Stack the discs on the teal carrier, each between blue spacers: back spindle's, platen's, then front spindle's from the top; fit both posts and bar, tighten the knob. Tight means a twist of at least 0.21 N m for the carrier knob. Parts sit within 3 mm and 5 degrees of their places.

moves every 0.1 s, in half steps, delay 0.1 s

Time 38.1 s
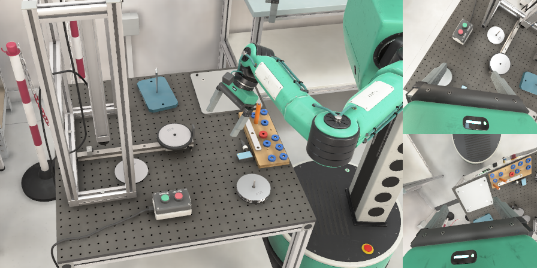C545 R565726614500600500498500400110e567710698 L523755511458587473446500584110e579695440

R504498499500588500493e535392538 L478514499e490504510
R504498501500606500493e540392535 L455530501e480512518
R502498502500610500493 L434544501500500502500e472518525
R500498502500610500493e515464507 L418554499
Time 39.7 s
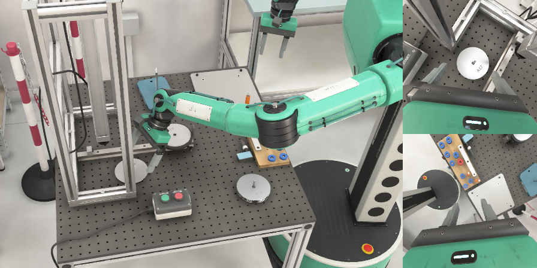C545 R566751580488598484402491520051e556697677 L461796510459587472445501584110e555717473

R503558417484534507493
R503558419486534507493 L502498500500500502500
R503558419486534507493
R503558419487534505494
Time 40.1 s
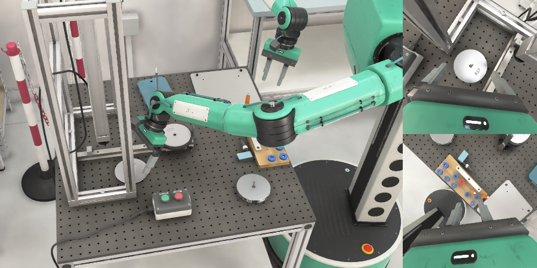C545 R566765562479595479411490545037e549707659 L460797510458587472445500584110e555718474

R502558421487534505500
R502558421486534507500
R502558421486534507500
R502560421486534507500
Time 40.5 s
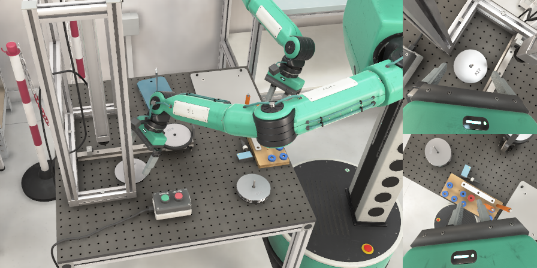C545 R566778544469592476427493567034e548721639 L460797510458586472445500584110e555718474

R502558423486534507500
R503556427486534507500
R502550433487530505500
R502536451491522504500
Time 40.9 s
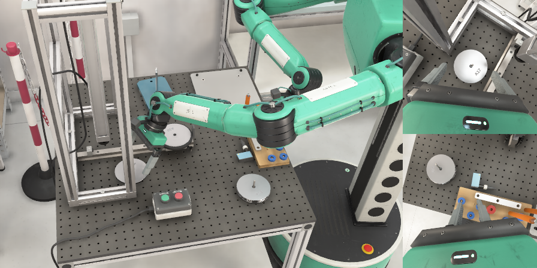C545 R567791527459588476446498584034e553734622 L460797510458586473445500584110e555718474

R502520472495514503500
R500508490497506504500
R500502498
hold
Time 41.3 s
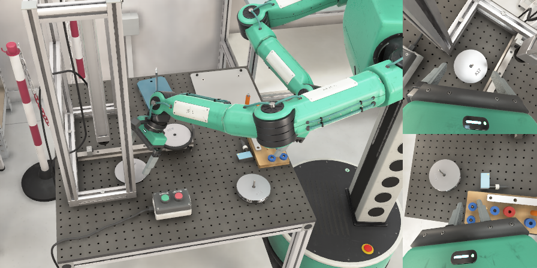C545 R567796521455586477454500589034e555737617 L460797510458586473445500584110e555718474

hold
R502498502
hold
R501496504
R503496505
hold
